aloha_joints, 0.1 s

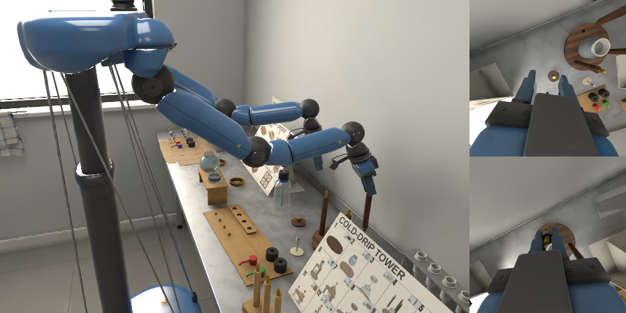R joints 7 47 58 -4 -81 9, 768 -319 240, 38 -12 -92, -28 -96 0, 19. L joints -27 54 47 2 -86 -3, 695 -101 250, 22 -14 -97, -50 -87 1, 48. Torso joints 738. Base. Camera -7 -1201 824, 28 87 -40, 95 -31 1
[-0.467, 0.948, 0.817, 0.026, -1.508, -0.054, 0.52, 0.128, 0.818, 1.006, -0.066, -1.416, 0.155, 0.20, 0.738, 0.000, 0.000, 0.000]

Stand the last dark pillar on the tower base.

[-0.468, 0.948, 0.819, 0.026, -1.509, -0.053, 0.52, 0.104, 0.816, 0.926, -0.061, -1.355, 0.155, 0.00, 0.738, 0.000, 0.000, 0.000]
